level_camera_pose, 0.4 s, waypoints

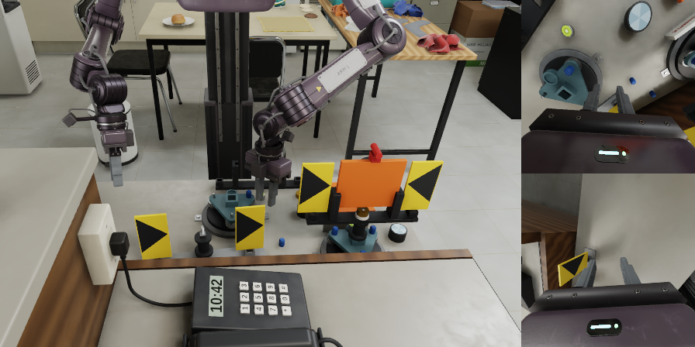R -326 592 794, 3 94 -34, -40 32 86, 44. L 31 666 822, -3 99 -13, 76 -6 -65, 30. Base. Camera 764, 2 58 81, 100 -3 0
R419648449503594466460532586044 L508666455497599487576494435030 B500500500

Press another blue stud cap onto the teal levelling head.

L518674441495597476597499476030
